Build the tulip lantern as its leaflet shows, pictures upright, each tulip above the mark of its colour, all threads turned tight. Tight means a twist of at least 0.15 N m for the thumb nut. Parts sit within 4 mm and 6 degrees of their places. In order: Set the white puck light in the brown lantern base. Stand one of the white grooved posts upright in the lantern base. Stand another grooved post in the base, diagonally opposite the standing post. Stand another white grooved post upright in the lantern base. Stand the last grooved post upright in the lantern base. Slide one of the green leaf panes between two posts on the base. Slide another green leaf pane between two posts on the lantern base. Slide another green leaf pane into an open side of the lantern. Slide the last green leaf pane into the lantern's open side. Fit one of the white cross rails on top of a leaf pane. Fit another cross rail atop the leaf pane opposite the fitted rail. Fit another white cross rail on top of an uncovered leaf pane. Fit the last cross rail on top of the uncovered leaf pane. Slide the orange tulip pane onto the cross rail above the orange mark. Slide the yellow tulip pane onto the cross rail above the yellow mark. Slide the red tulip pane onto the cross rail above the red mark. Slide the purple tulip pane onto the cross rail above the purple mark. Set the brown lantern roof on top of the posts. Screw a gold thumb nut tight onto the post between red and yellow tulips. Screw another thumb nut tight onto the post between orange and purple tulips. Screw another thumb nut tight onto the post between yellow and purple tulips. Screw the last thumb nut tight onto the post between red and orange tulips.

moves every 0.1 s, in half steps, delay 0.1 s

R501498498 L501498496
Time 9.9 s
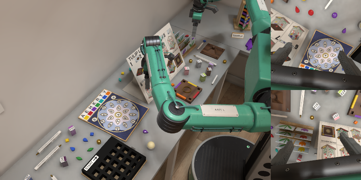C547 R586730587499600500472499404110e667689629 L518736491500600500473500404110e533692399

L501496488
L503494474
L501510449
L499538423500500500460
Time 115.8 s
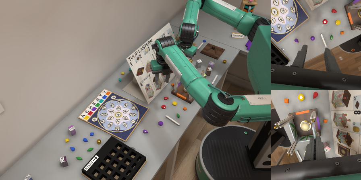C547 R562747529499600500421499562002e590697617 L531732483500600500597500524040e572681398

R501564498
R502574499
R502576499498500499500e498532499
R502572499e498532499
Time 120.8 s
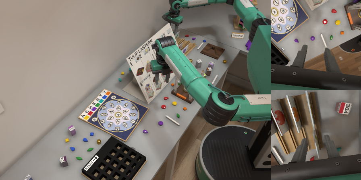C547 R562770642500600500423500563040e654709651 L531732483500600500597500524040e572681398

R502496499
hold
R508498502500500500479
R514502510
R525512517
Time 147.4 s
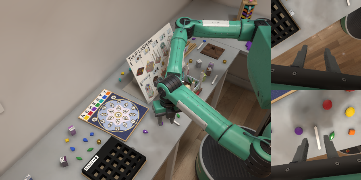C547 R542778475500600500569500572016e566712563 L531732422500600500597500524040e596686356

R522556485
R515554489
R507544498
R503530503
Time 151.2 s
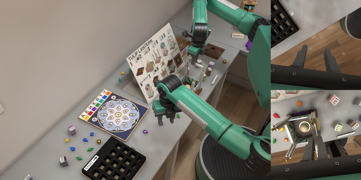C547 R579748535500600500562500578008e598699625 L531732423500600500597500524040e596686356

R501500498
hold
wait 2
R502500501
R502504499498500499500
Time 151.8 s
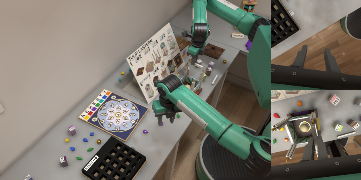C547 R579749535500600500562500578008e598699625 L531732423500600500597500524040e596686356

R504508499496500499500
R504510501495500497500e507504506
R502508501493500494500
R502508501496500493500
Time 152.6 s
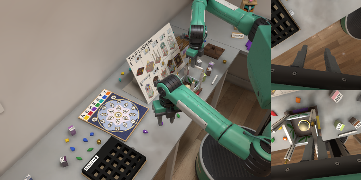C547 R579753535506600494562501578008e600702627 L530732423500600500597500524040e596686356

R502510501
R502506501
R499502502
R499500502503500503500
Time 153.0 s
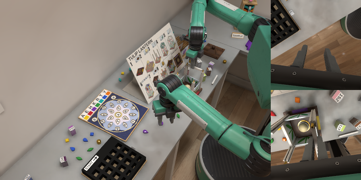C547 R579755535506600494562501578008e600703627 L530732423500600500597500524040e596686356

R502502501504500507500
R502502501506500508500
R502502501506500508500
R502502499504500507500
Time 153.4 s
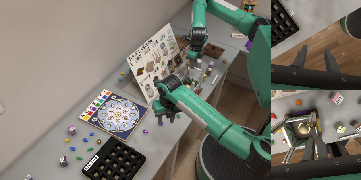C547 R578756535500600498562501578008e599702626 L531732423500600500597500524040e596686356

hold
R502498501
hold
hold
R502508501
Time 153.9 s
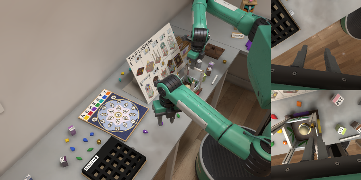C547 R578756535499600499562501578008e598702625 L531732423500600500597500524040e596686356

R504524499
R504544499
R502562499
R502562501
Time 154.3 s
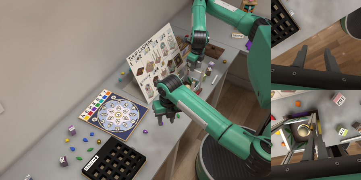C547 R579763535499600499562501578008e598707625 L531732423500600500597500524040e596686356

R502546501e497516497
R502526501e497508497 Le498504501
R502510501500500500510
R502504501500500500508
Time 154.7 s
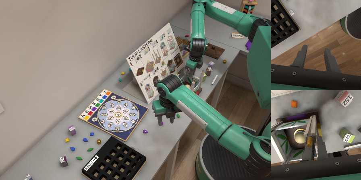C547 R579772535499600499562501578011e598710625 L530732422500600500597500524040e596687356

R502500501
hold
hold
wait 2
R502480501
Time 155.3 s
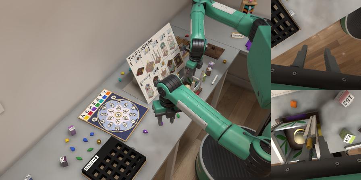C547 R579773535499600499562501578016e598710625 L531732423500600500597500524040e596687356

R502458501500498500500
R501428502502490501500
R504404509502482501500
R509402529500472500500
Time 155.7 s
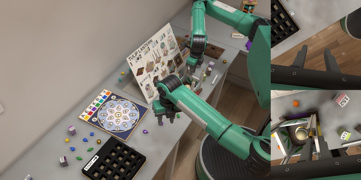C547 R579761535499600500558501581016e599703626 L530732423500600500597500524040e596687356

R517414552501462498500e551464540
R528446584501454498500e585486564
R535478611500446500500e617514576
R538512624498438499500e643528579
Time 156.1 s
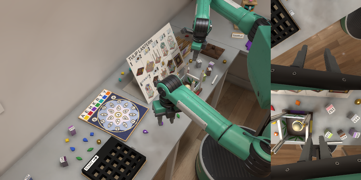C547 R583746549499600500531500595016e617700639 L530732422500600500597500524040e596687356

R540534624500434500522
R539548618500434500500
R536554615500432500500
R534560614500432500500
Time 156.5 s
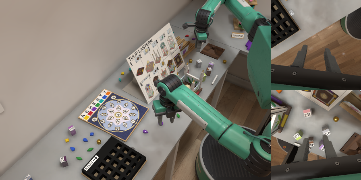C547 R592754576500600499483501599038e652707650 L531732423500600500597500524040e596687356

R537560613502434501500
R537560613502436501500
R535558612500440500500
R533552610499448502500e595498486
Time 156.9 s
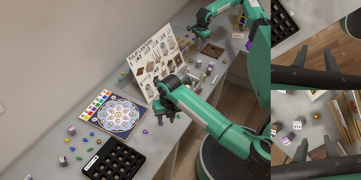C547 R600768601500600500439501579038e680708650 L531732423500600500597500524040e596687356

R533542604501456502500e580502486
R525524577502470501500
R516510548500482500500
R507502522
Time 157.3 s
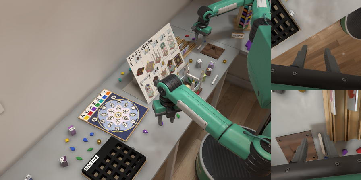C547 R606776621500600500419500559038e694708647 L531732423500600500597500524040e596687356

R502498507502498501500
hold
hold
hold
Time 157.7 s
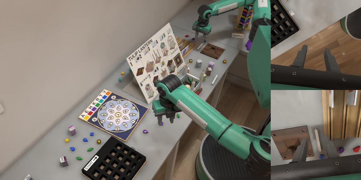C547 R606776623500600500418500557038e694707647 L531732423500600500597500524040e596687356

hold
R501498496
hold
R501496496
hold
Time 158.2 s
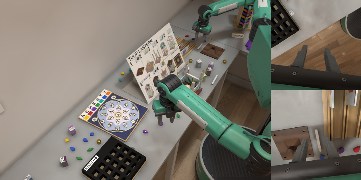C547 R606776623500600500418500557038e694707647 L531732423500600500597500524040e596687356

hold
R502498499500500500478
hold
hold
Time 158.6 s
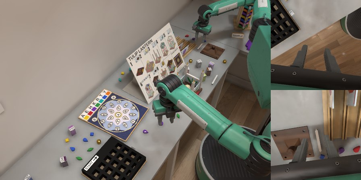C547 R606776623500600500418500557023e694707647 L531732423500600500597500524040e596687356

hold
R502500501
R508504510
R515512521
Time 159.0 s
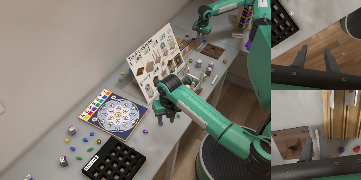C547 R607776624500600500418500557016e695707647 L530732423500600500597500524040e596687356

R522528528
R522544528
R514544518e506504500
R507534506500498500500
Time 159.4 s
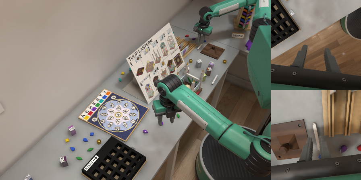C547 R610783629500600500418500557016e698706646 L531732423500600500597500524040e596687356

R502516499
hold
hold
hold
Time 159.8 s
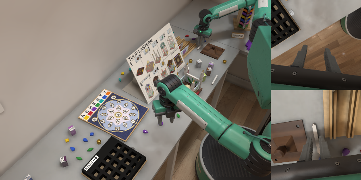C547 R610787629500600500417500556016e698707646 L531732423500600500597500524040e596687356

hold
R500502500
R500508500
R502510499
R502508499
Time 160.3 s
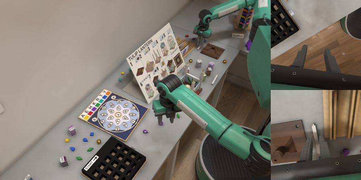C547 R610788629501600500417500557016e697707646 L531732423500600500597500524040e596687356

R502508499
R502508499
R501508498
R501508498
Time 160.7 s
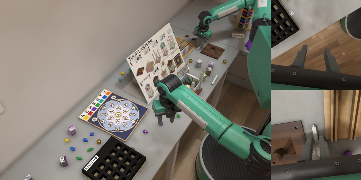C547 R610790629501600500418500557016e696707646 L531732423500600500597500524040e596687356

R502508499
R502508499
hold
R501502498
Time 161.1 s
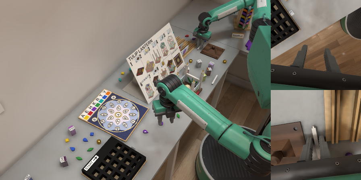C547 R610793629501600500417501556016e695707647 L531732423500600500597500524040e596687356

R501500498499500502484
hold
R502498499
hold
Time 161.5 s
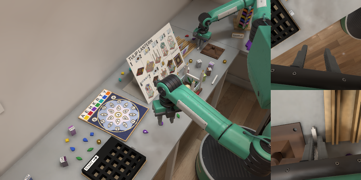C547 R610793629500600500417500556008e695706647 L531732423500600500597500524040e596687356

hold
hold
R502480499
R501458496
R494426484e505508497
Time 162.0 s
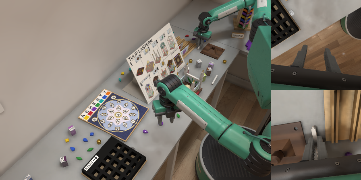C547 R610789629500600500417500556008e697706646 L530732423500600500597500524040e596687356

R484404465500502500500e495512503
R471404437e463510513
R459416411501502498500e426508522
R451428394
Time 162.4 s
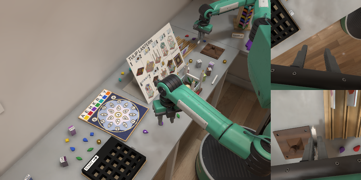C547 R604769616500600500418500558008e690708648 L531732423500600500597500524040e596687356

R449438387500502500500
R449448385500502500500
R449452385500502500500
R448456383500502500500
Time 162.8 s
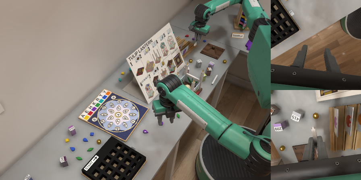C547 R592758592500600500419500559008e662708651 L531732423500600500597500524040e596687356

R447460381500502500500
R447464381500504500500e342482465
R448466383
R449470385
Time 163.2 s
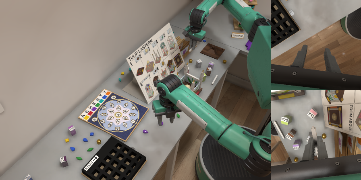C547 R580750566500600501420500561008e628704644 L530732423500600500597500524040e596687356

R452476390498502501500
R456482400
R458486408499502502500
R459494411e412484425
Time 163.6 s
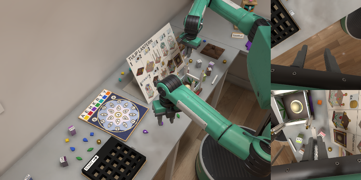C547 R569746544500600500421500562008e603701629 L530732423500600500597500524040e596687356

R463502414
R472510435
R483518461500502500500
R494512484
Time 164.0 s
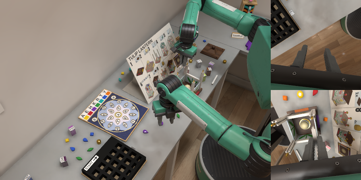C547 R562748529500600501422500562008e590700617 L530732422500600500597500524040e596687356

hold
R502498501
hold
hold
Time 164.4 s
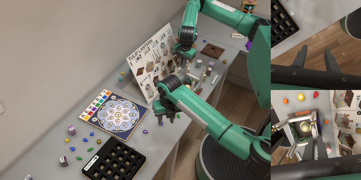C547 R562748529500600500422500562008e589700616 L531732423500600500597500524040e596687356

hold
R503498503
R503500505
hold
hold
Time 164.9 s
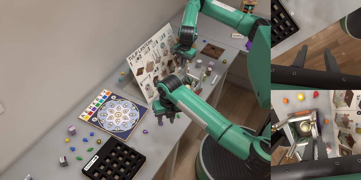C547 R562748529500600500422500562008e590700616 L531732422500600500597500524040e596687356

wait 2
R502502499
R502506499503500497500
R502508501507500496500
R502508501507500496500
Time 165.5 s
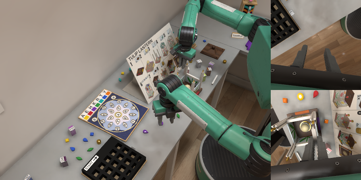C547 R562750529502600502422500562008e588701615 L531732423500600500597500524040e596687356

R502508501505500495500
R501510502505500497500
R503510503
R504510501
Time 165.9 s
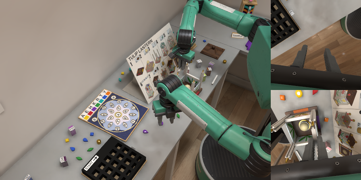C547 R561752529504600506422499562008e587701613 L530732422500600500597500524040e596687356

R504510501
R502510501
R500506500
R499502498
